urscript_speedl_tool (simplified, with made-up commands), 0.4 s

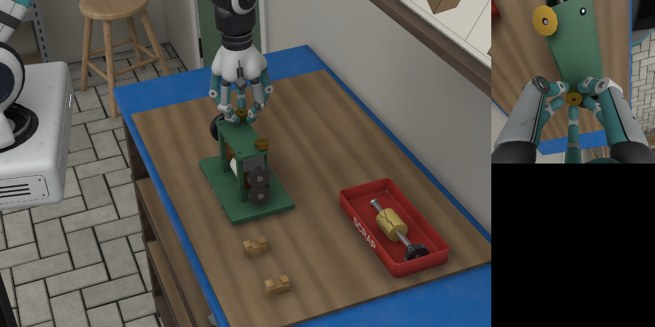R -55 832 1346, 0 100 0, -63 0 78, 34, tips 0 -25 146, 24 -7 146, 15 20 147, -14 21 147, -24 -8 147. Base. Camera 986, -3 58 81, 100 6 0

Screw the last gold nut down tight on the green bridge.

speedl(in_tool([0.000, 0.001, -0.002, 0.00, -0.02, -1.93]), a=5)
rq_move(201)
set_thumb([0.000, 0.000, 0.000])
set_index([0.000, 0.000, 0.000])
set_middle([-0.002, -0.002, 0.000])
set_ring([0.000, -0.003, 0.000])
set_little([0.003, 0.000, 0.000])
set_base([0.000, 0.000, 0.000])
